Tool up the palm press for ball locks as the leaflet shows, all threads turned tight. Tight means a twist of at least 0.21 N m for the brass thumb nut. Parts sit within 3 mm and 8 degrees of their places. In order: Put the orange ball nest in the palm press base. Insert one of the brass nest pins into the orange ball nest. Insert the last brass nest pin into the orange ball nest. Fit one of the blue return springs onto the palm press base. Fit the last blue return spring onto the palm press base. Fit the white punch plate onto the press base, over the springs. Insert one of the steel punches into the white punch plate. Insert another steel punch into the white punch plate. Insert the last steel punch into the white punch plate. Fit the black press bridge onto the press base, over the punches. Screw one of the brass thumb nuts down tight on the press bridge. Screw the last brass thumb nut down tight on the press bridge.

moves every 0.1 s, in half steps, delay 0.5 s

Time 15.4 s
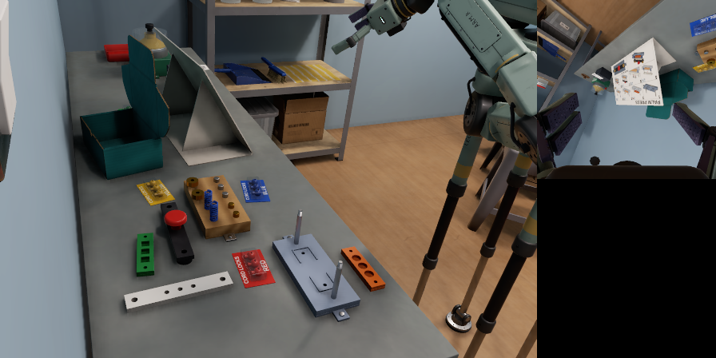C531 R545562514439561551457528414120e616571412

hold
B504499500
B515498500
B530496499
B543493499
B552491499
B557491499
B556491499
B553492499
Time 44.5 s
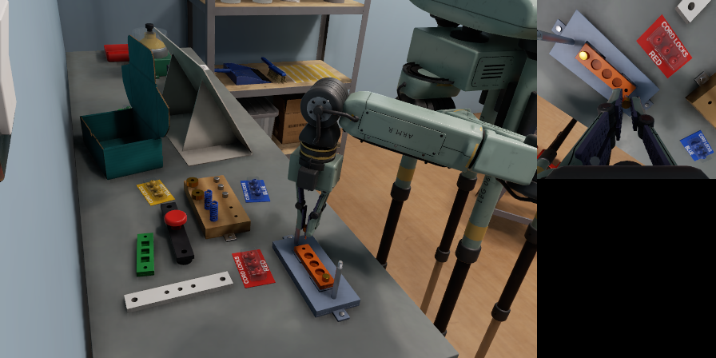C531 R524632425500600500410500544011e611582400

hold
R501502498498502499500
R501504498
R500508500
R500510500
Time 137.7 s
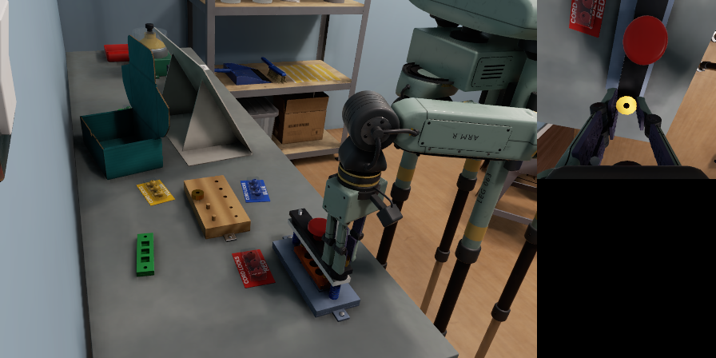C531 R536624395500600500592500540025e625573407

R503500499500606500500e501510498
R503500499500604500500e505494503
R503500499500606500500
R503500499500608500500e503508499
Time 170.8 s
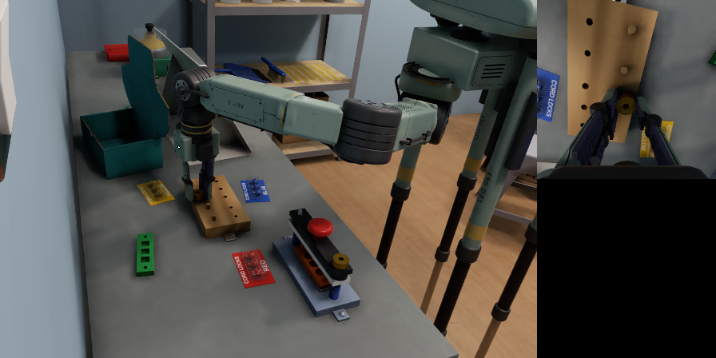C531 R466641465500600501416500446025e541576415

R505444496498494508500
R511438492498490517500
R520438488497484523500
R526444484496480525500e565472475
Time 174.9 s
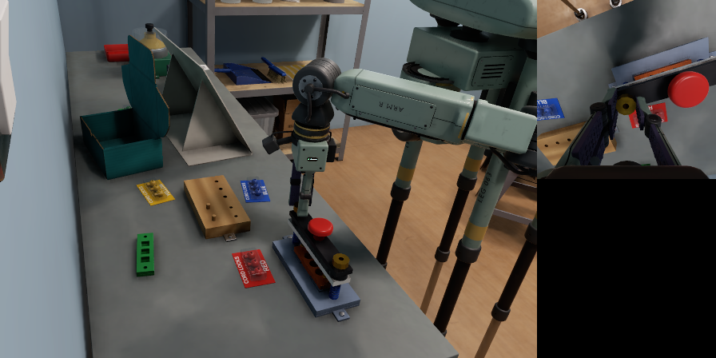C531 R521624432500600500507500400025e606570402

hold
hold
hold
R500502500
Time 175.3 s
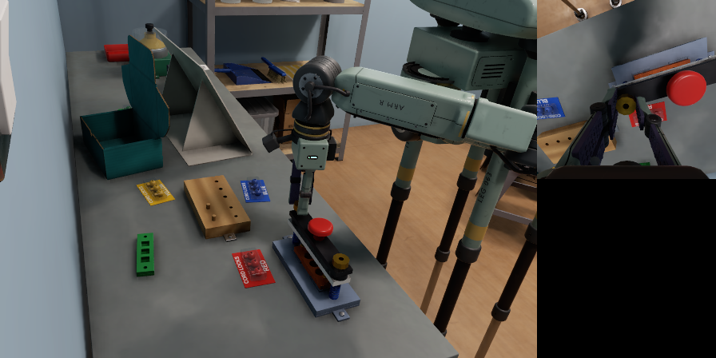C531 R521623432500600500507500400025e606569403

R500504500
R500506500
R500506500
R500506500
R500504500497500501500
R500500500500500500500
R500500500500500500500
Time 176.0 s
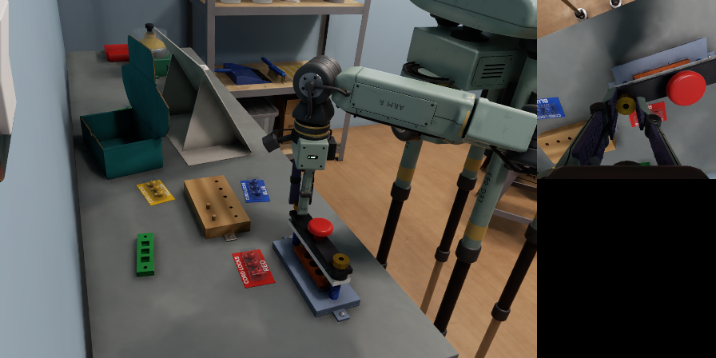C531 R521623432500600500507500400025e606570402

hold
hold
hold
hold
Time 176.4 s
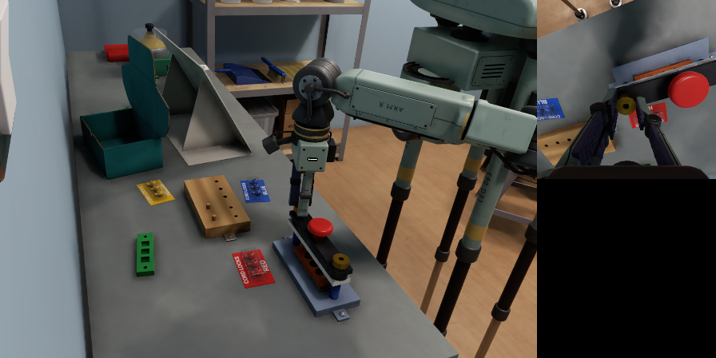C531 R521624432500600500507500400025e606570402

R499500497497532501500
R499500497497566501500
R499500497499588502500
R499500497499602502500
R498500499497610501500e492520494
R498500499498608499500e496502498
R498500499497610501500e499494502
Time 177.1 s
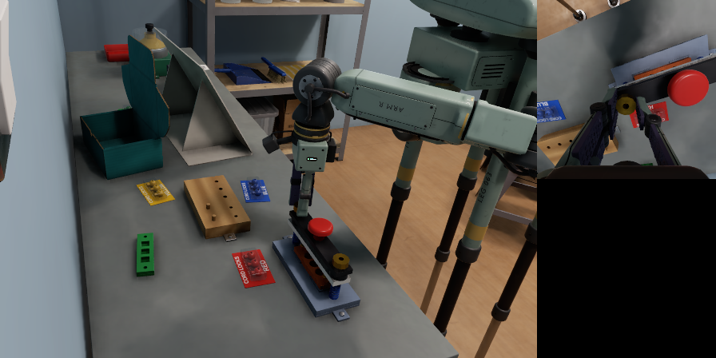C531 R521624432500600500490500400025e606573401

R498500499499610502500e502498501
R498500499500608500500e496506498
R498500499499608502500e500502500
R498500499499608502500e502498501
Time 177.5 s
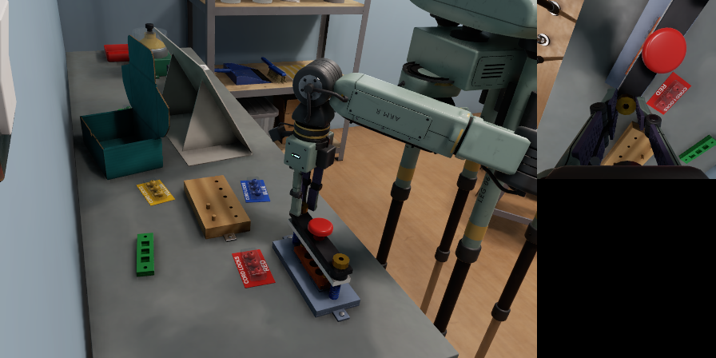C531 R521624432500600500424500435025e604578400

R498500499497608501500e501490503
R500500500499608502500
R500500500500608500500e500500500
R500500500500610500500e500498500
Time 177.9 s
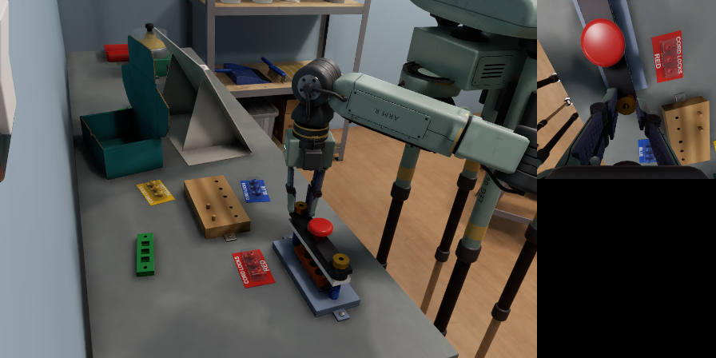C531 R521624432500600500401500512025e604578400

R500500500500606500500
R500500500498586499500
R500500500500562500511
R498500499500534500500
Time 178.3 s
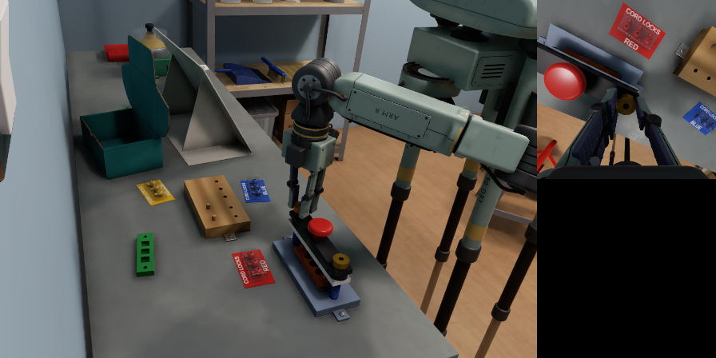C531 R521624433500600500440500580025e604578400

hold
R500500500
R502500501499500502500
hold
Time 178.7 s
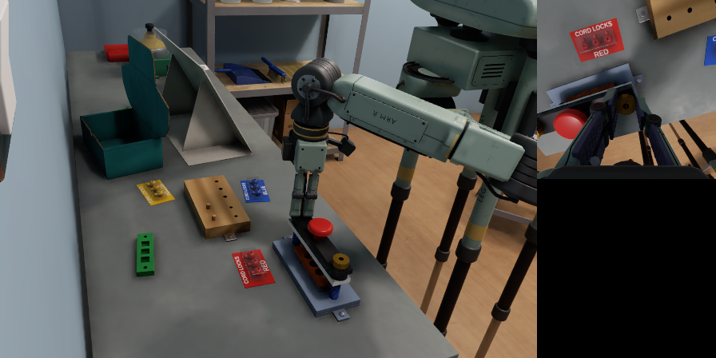C531 R521624433500600500507500600025e602583399

R500500500500500500500
hold
hold
R500500500500468500500
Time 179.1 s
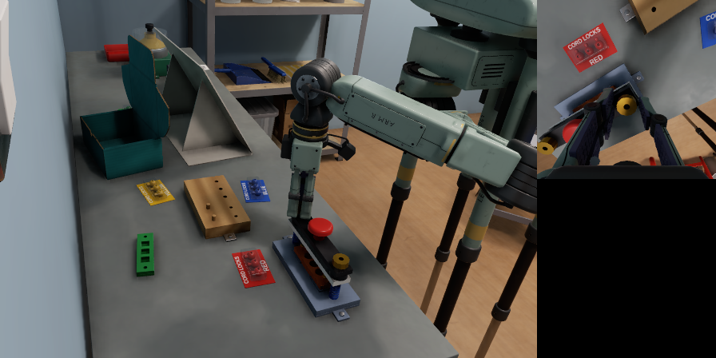C531 R521624433500600500516500599036e602583398

R500498500500436500500
R501498498500414500500e513462509
R501500498500400500500
R500500500502394501500
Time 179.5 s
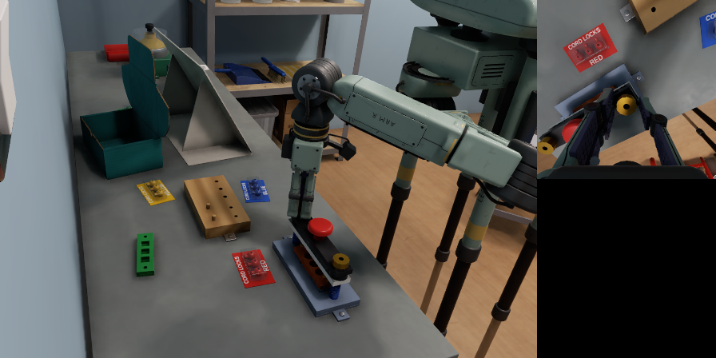C531 R521624433500600500516500599036e602583398

R500498500502396501500
R502498501500394500500e511450517
R500500500500394500500
R500500500502394501500e505482507
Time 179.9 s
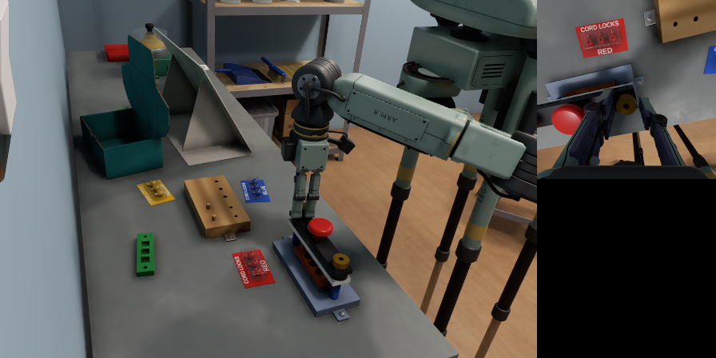C531 R521624432500600499466501594036e604576400

R501500498502394501500e504492505
R501500498500394500500e500502500
R500500500500394500500e499496502
R500500500500396500500e499506497
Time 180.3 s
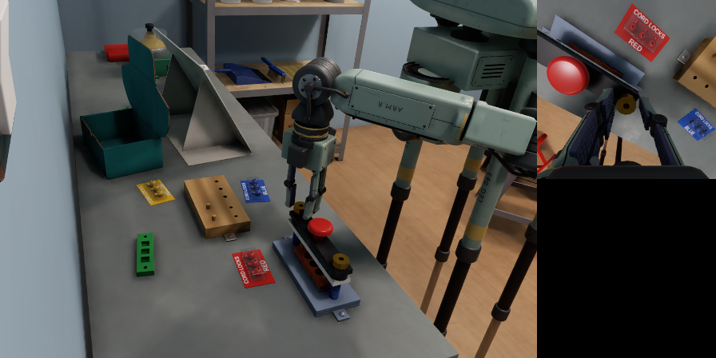C531 R521624433500600499409500542036e607566404

R500500500500392500500e501504498
R500500500500394500500e499508497
R500500500500394500500e502498501
R500500500500392500500e501502498
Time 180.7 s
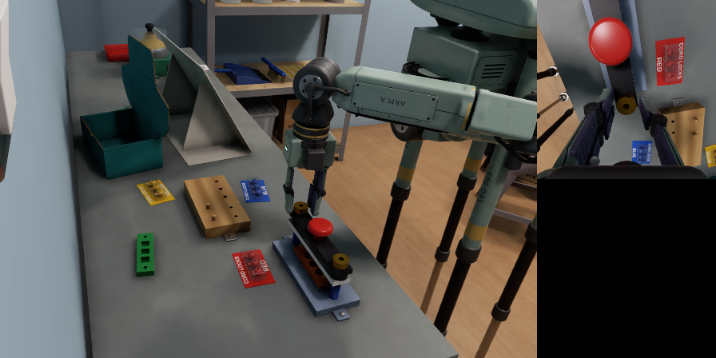C531 R521624432500600500407500464036e607565404

R500500500500394500500e502496501
R500500500500396500500e503500499
R502500501500394500500e504496502
R500500500500396500500e503500499
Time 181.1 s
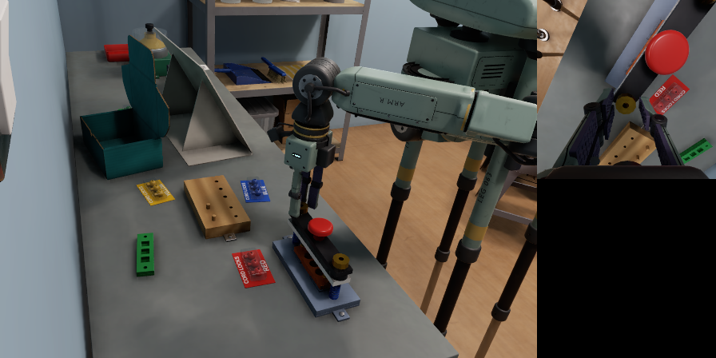C531 R521624432500600500461500408036e607566404

R500500500500394500500e502496501
R500500500500394500500e501502498
R502500501500392500500e502498501
R500500500502394501500e500502500
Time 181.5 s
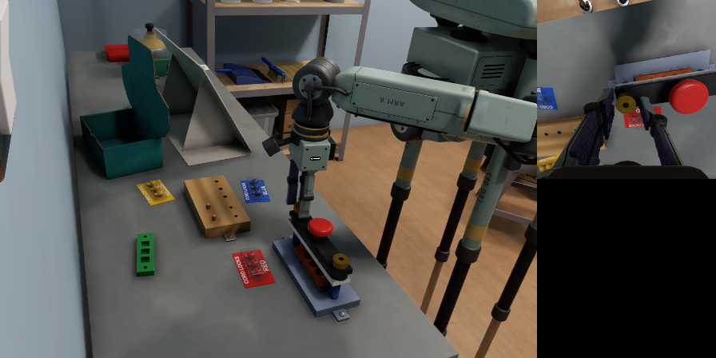C531 R521624432500600500539500408036e607566404

R500500500500396500500e499506497
R500500500500396500500e498502499
R499500502500398500500
R500500500500414500500
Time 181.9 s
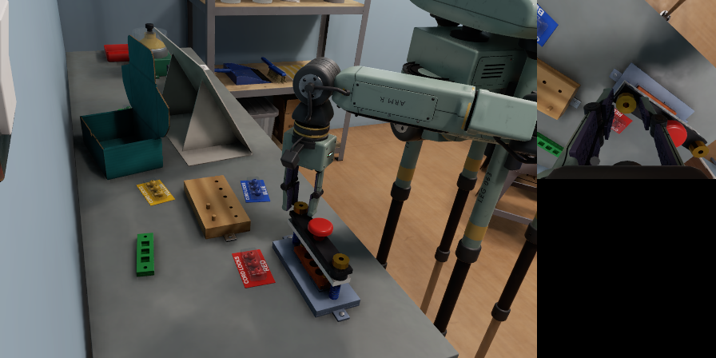C531 R521624432500600500594500465036e607565404

R500498500500440500500e503478511
R500500500502470501500
R500500500502490501500
hold
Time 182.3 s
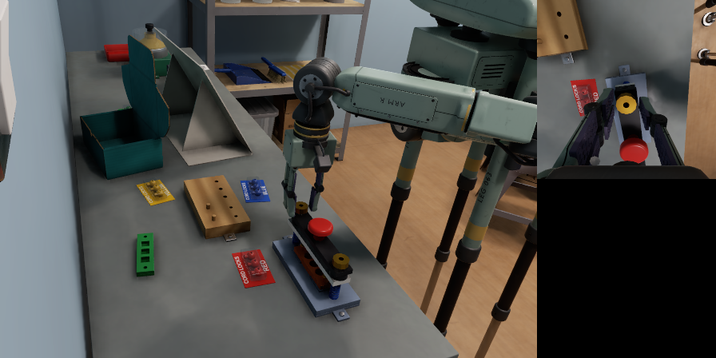C531 R521624433500600500591500542036e607564405

R500500500500500500464
hold
hold
hold
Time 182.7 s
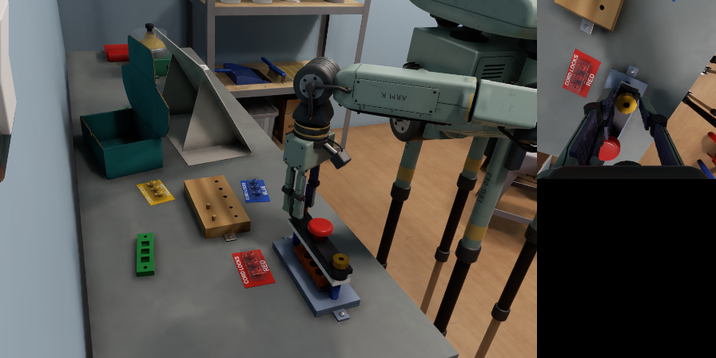C531 R521624432500600500569500573036e608561406

hold
hold
hold
hold
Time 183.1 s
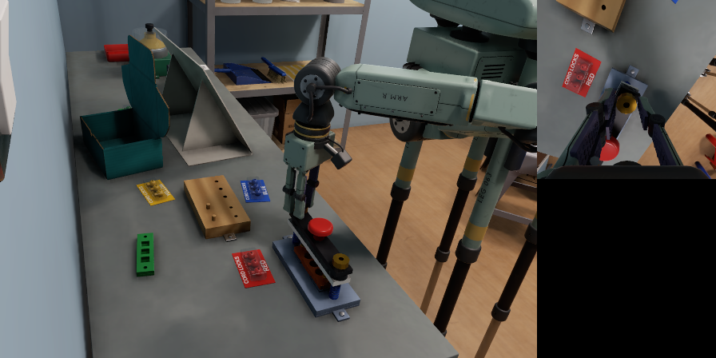C531 R521624433500600500568500573026e608561406

hold
hold
R500500500498532499500
R500500500498564499500
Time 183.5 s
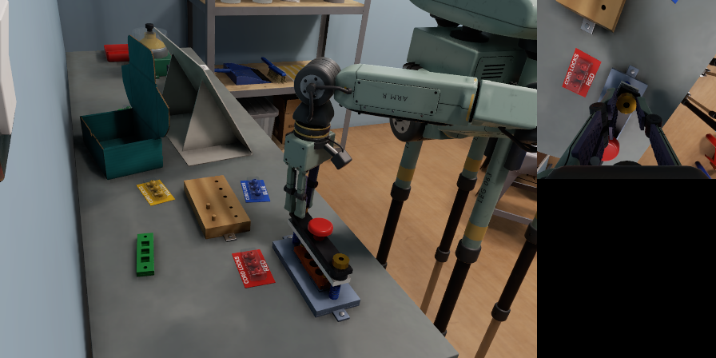C531 R521624433500600500568500573026e608561406

R501500498500586500500
R501500498500600500500
R501500498500604500500
R501500498500604500500
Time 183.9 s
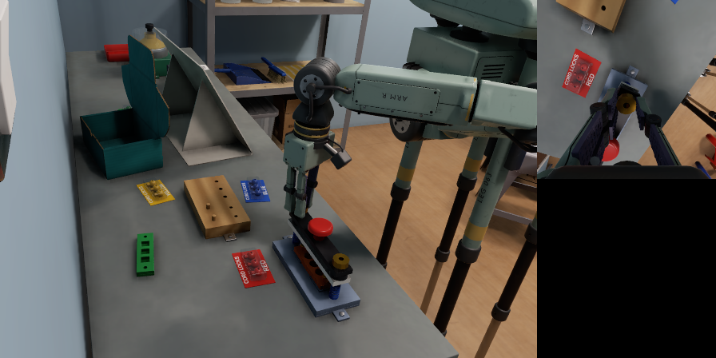C531 R521624433500600500571500571025e608562406

R501500498500606500500e488550485
R501500498500606500500e490540488
R499500497500604500500e497510496
R499500497500606500500e500498500
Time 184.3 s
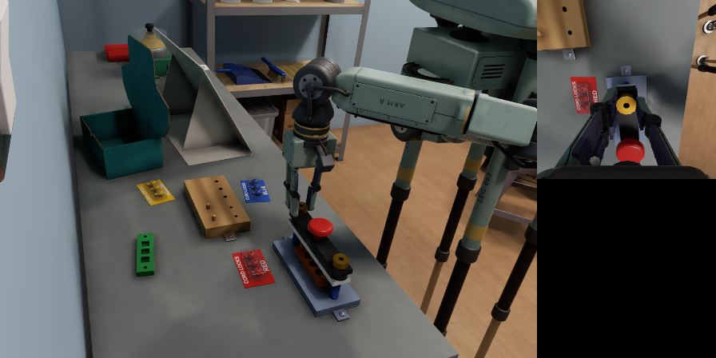C531 R521624433500600500599500511025e606571402

R499500497499604502500e503490504
R499500497499606502500
R499500497499604502500e499498502
R498500499498604499500e498498499
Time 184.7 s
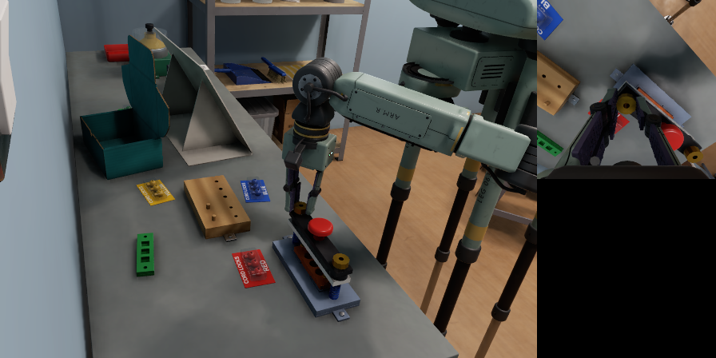C531 R521624433500600500577500437025e604578400

R498500499497604501500e500498500
R498500499499604502500e502498501
R498500499500606500500e501504498
R498500499500606500500e500498500
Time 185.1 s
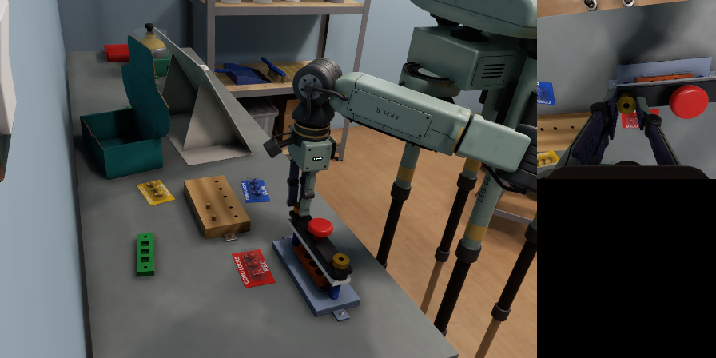C531 R521624433500600500509500400025e605578400

R498500499499606502500
R498500499499604502500e502498501
R498500499500604500500e499494502
R500500500500604500500e503488504
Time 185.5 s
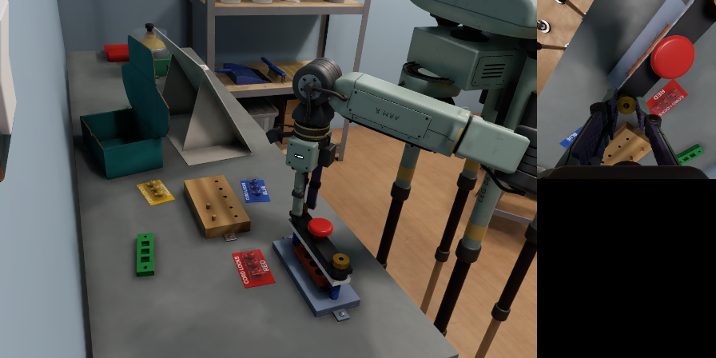C531 R521624433500600500436500423025e604578400

R500500500500604500500e502496501
R500500500500604500500e500498500
R500500500500606500500e500500500
R500500500499604502500e498508499
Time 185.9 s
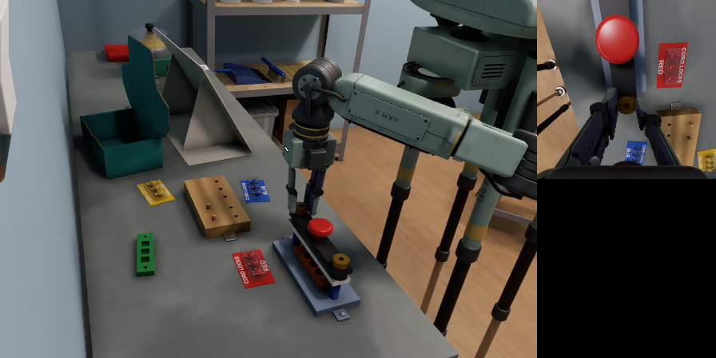C531 R521624432500600500400500494025e604578400

R500500500500604500500e502496501
R500500500500600500500
R500500500500582500500
R500500500500560500511
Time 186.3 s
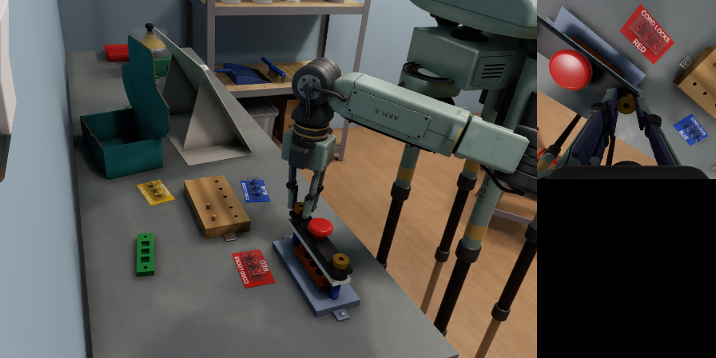C531 R521624433500600500426500567025e604577400

R502500501499532502500
R502500501500510500500
hold
hold
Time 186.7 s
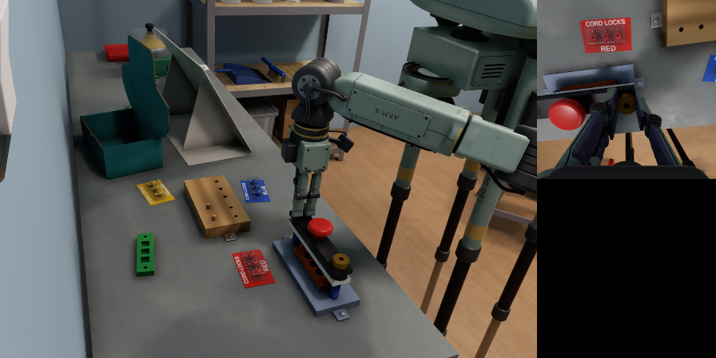C531 R521624433500600500492500600025e603580399

hold
R500500500500470500500
R500500500500436500500e510470507
R500500500500412500500
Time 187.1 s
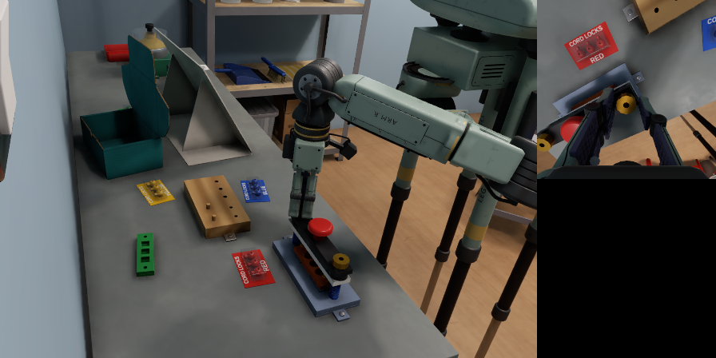C531 R521624433500600500513500599036e603582399

R500500500500402500500
R498500499500398500500
R498500499500396500500e511454514
R500500500500394500500
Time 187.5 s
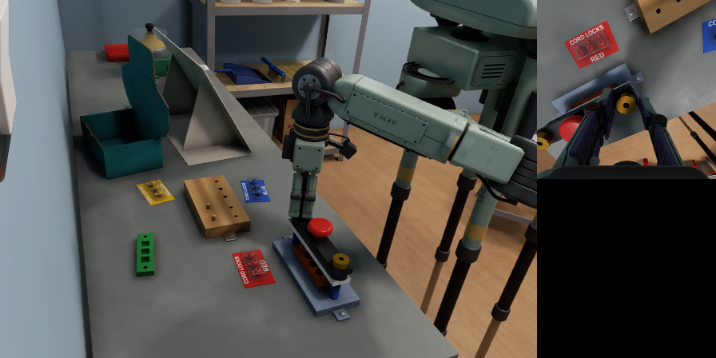C531 R521624433500600500497500600036e604579400

R500500500501394503500e508474511
R500500500501396503500e506492505
R501500498500394500500e502500501
R501500498500396500500e502498501
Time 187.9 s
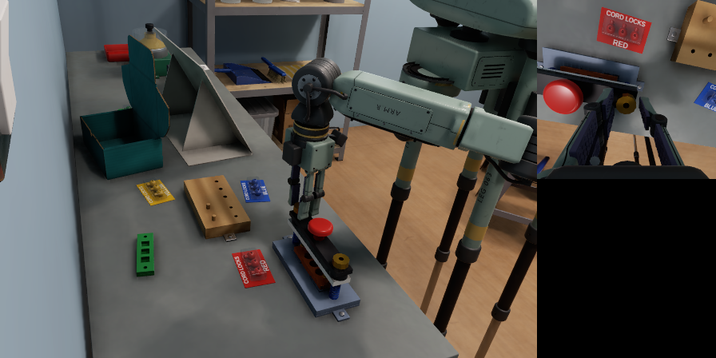C531 R521624433500600500430501572036e606570402

R500500500500396500500e501502498
R500500500500394500500e500498500
R498500499502396501500e500502500
R501500498502396501500e502500501
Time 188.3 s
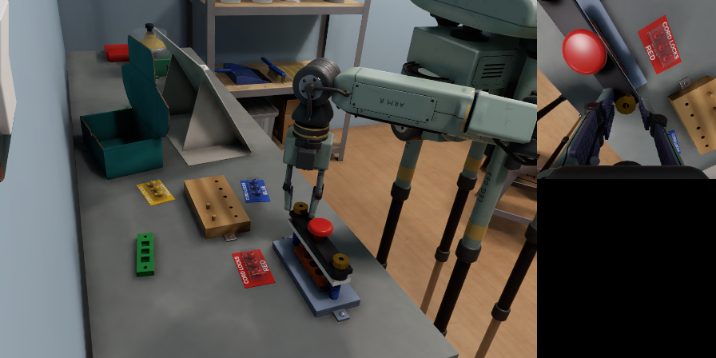C531 R521624433500600500400500499036e607566404

R502500501500394500500e500510496
R502500501500394500500e500500500
R500500500500394500500e498504499
R500498500500394500500e501494503
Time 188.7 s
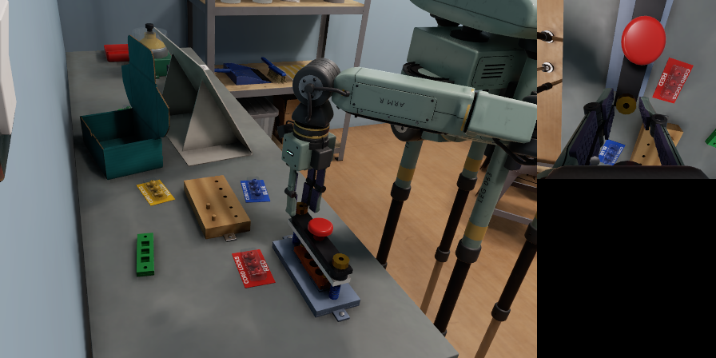C531 R521624432500600499430499429036e607566404

R500500500500396500500e498504499
R500500500500396500500e502496501
R500500500500394500500e499504497
R502500501500392500500e502496501
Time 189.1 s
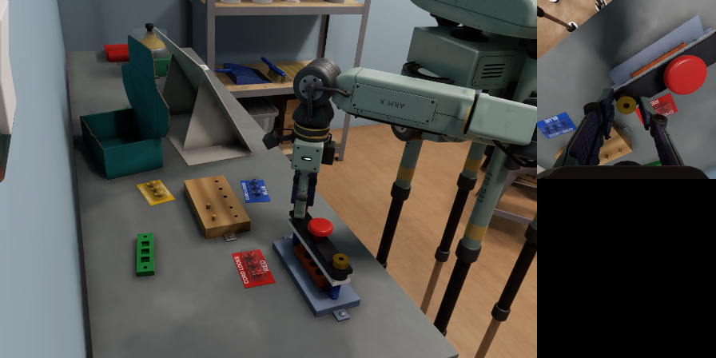C531 R521624432500600500503500400036e607567404

R500500500502396501500e500502500
R500500500502394501500e503494504
R500500500500396500500e498504499
R500500500500396500500e499496502
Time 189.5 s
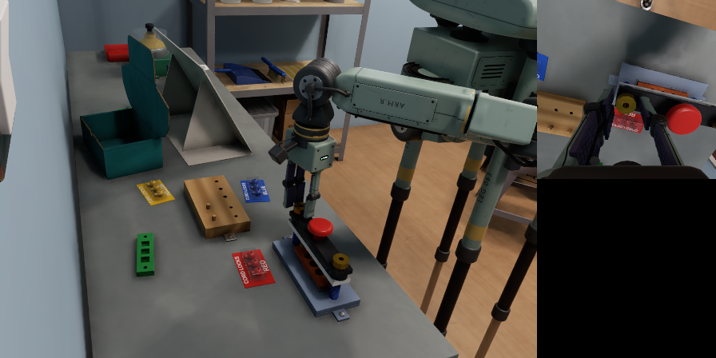C531 R521624432500600499574500432036e607566404

R499500502500400500500
R502500501500416500500
R500500500500440500500e500490504
R498500499502468501500
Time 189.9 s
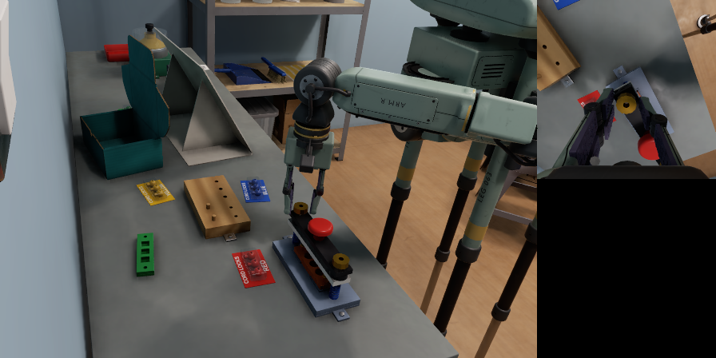C531 R521624432500600500600500506036e607566404

hold
hold
R502500501500500500464
hold
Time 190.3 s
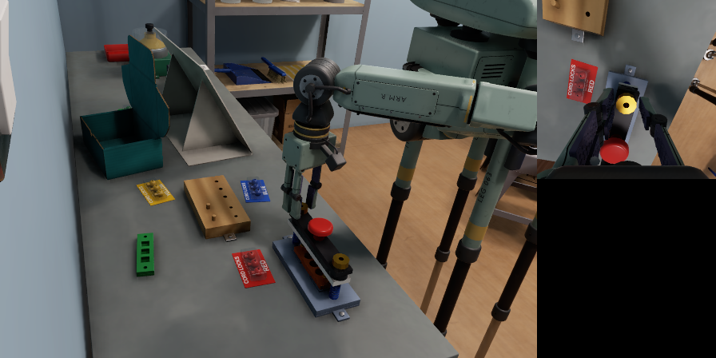C531 R521624433500600499575501567036e608561406

R500500500
hold
hold
hold
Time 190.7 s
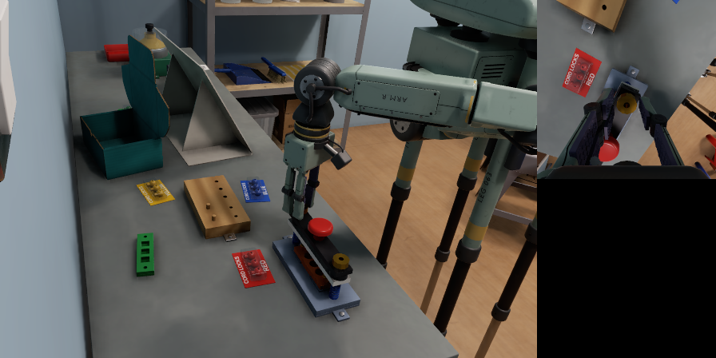C531 R521624433499600500568501573036e608562406

hold
hold
hold
hold
hold
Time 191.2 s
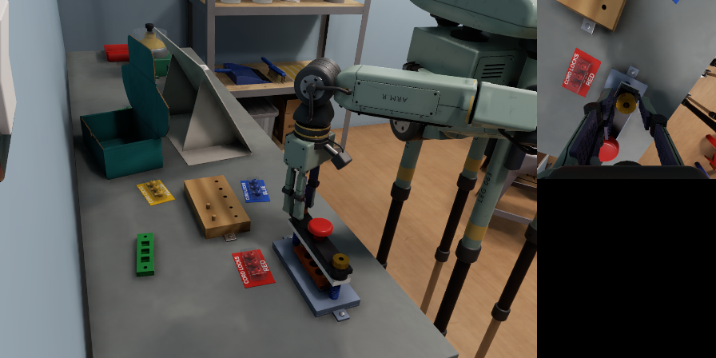C531 R521624433499600500568501573032e608562406

hold
hold
hold
R500500500500532500500
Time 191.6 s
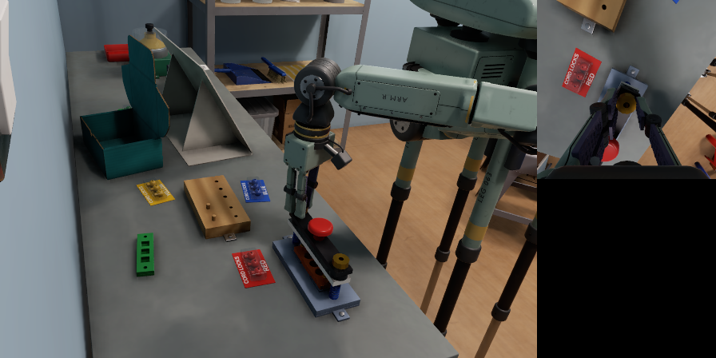C531 R521624433499600500568501573025e608562406

R500500500500564500500
R500500500498588499500e491542482
R500500500498600499500
R500500500500602500500
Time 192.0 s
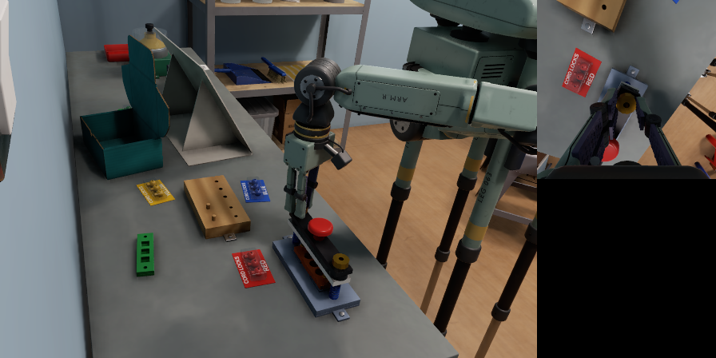C531 R521624433499600500568501573025e608562406

R500500500500604500500
R501500498500606500500
R501500498500604500500e497514496
R501500498500606500500
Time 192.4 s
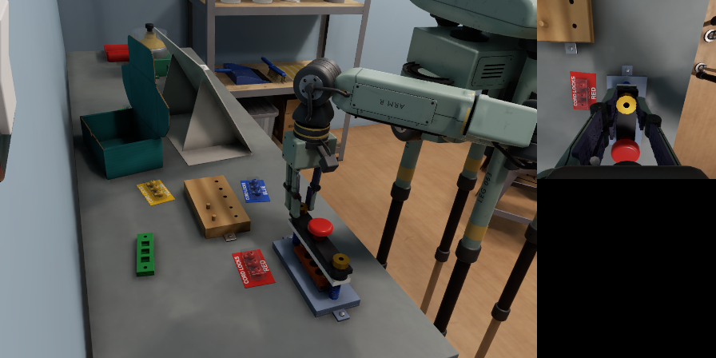C531 R521624433500600500598500521025e606570402

R501500498500604500500e500502500
R501500498498604499500e502494501
R501500498498606499500e499506497
R501500498500606500500e500500500
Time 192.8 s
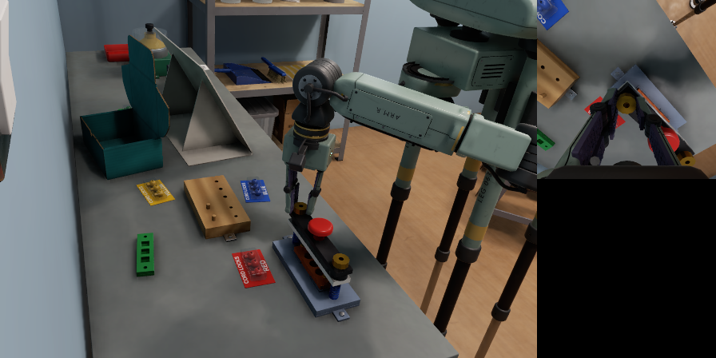C531 R521624433500600500583500445025e605577400

R501500498500604500500
R501502498497604501500e504494502
R499502497499606502500e504496502
R499502497500604500500e502496501
